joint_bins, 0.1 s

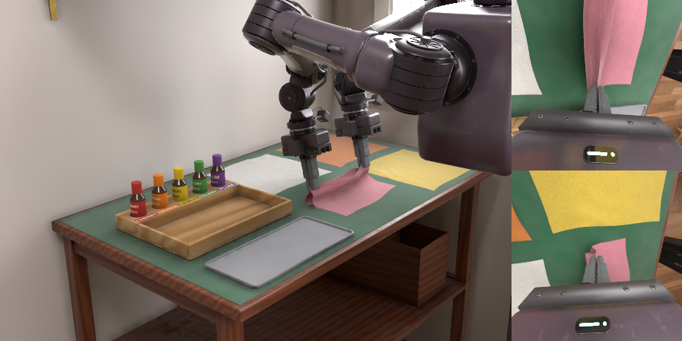R joints 109 36 -128 98 -68 23 -120, 447 -209 51, -22 1 -97, -97 4 22, 2. L joints 104 3 -120 81 -66 30 75, 452 -4 51, -22 1 -97, -97 4 22, 2. Torso joints 684. Base. Camera -446 1172 598, 64 -70 -33, -74 -67 -3

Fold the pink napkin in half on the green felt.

123 122 126 116 128 134 122 0 124 122 123 114 127 135 120 0 128 128 128 128
